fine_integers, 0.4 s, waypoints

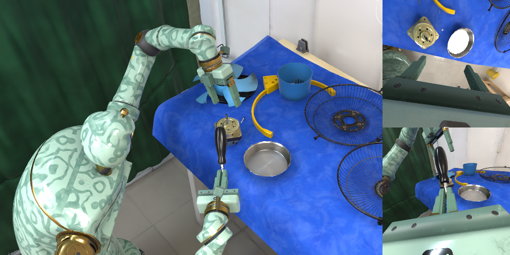R 569 53 151, -1 100 -5, 99 2 11, 5. L 562 295 215, 29 -24 -93, 76 -53 37, 90. Camera 741 -851 1253, -18 69 -70, 98 14 -12
56934,5263,15050,-11812,-13319,-12566,464,56209,29475,21522,24676,12833,2088,8958

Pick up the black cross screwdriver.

56918,6035,14872,-11810,-13306,-12570,0,56150,26918,23403,24500,9218,1586,6262
